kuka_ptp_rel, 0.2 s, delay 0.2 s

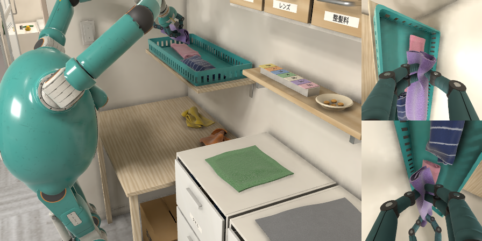R joints 131 30 -91 72 97 -51 -113, 576 152 497, 62 43 -66, -73 0 -68, 5, tips 0 -10 145, 12 13 145, -12 11 146. L joints 141 80 -114 98 -89 64 48, 574 319 495, 68 10 -73, 73 1 68, 7, tips 0 13 144, 12 -11 144, -12 -10 145. Torso joints 485. Base. Camera -68 -1414 868, 34 83 -43, 92 -39 -3

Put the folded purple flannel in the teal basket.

R: PTP_REL {A1 -1.94, A2 -5.52, A3 -0.17, A4 -10.29, A5 1.83, A6 2.34, A7 -6.29}
R: GRIP(0.0)
L: PTP_REL {A1 -3.62, A2 -1.44, A3 0.23, A4 -5.12, A5 -0.19, A6 -4.36, A7 -2.58}
L: GRIP(0.0)
